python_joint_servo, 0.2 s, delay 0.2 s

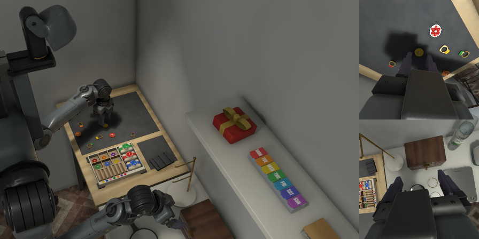R joints -7 -5 6 138 2 -95 -10, 441 -270 283, 59 0 -81, 0 -100 0, 94. L joints 7 1 30 90 -22 -97 -67, 433 423 48, 0 0 -100, -85 -53 0, 38. Torso joints 538. Base. Camera 86 -762 1382, 38 57 -73, 88 -46 10
right.servo_j([-0.122, -0.092, 0.101, 2.417, 0.036, -1.665, -0.173])
right.gripper.move(0.094)
left.servo_j([0.127, 0.019, 0.529, 1.564, -0.378, -1.690, -1.165])
left.gripper.move(0.038)
torso.move(0.538)
base.move(0.000, 0.000, 0.000)

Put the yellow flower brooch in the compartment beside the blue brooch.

left.servo_j([0.119, 0.038, 0.507, 1.505, -0.368, -1.630, -1.144])
